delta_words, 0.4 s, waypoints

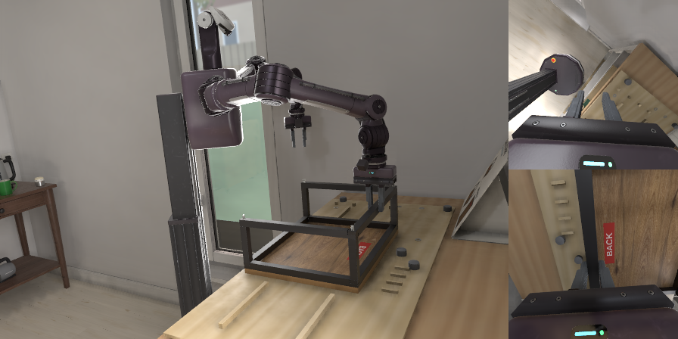R 316 394 1187, 0 100 1, -86 0 51, 20. L 166 294 1825, -1 100 0, 100 1 1, 34. Base. Camera 564, -2 21 98, 100 9 0

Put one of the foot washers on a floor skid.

R up 2 tipaway 0 open 14 L right 1 down 1 near 1 tipaway 0 B500500500
